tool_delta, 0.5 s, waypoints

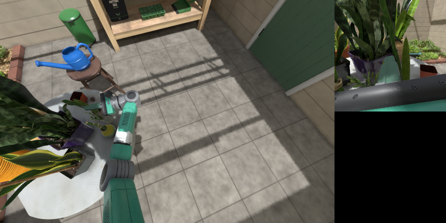R -395 511 217, -96 -7 -25, -23 -21 95, 0. Camera 1221, 0 93 36, 100 0 0

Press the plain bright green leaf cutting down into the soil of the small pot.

R498499500
